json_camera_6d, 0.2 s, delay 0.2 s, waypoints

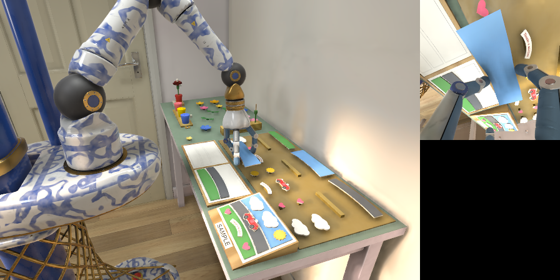R 93 44 842, 9 95 31, 79 12 -60, 101, tips 0 -8 147, 47 28 147, -97 56 127. Base. Camera 470, -3 -90 -44
{"arm": {"position": [0.093, 0.044, 0.842], "rotation": [0.603, -0.294, 0.742, 0.793, 0.119, -0.597], "gripper": 0.101, "thumb": [0.000, -0.008, 0.147], "index": [0.047, 0.028, 0.147], "middle": [-0.097, 0.056, 0.127]}, "base": [0.000, 0.000, 0.000]}

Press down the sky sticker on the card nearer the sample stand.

{"arm": {"position": [0.048, 0.086, 0.783], "rotation": [0.599, -0.288, 0.747, 0.796, 0.117, -0.593], "gripper": 0.100, "thumb": [0.000, -0.009, 0.147], "index": [0.046, 0.027, 0.147], "middle": [-0.097, 0.056, 0.127]}, "base": [0.000, 0.000, 0.000]}
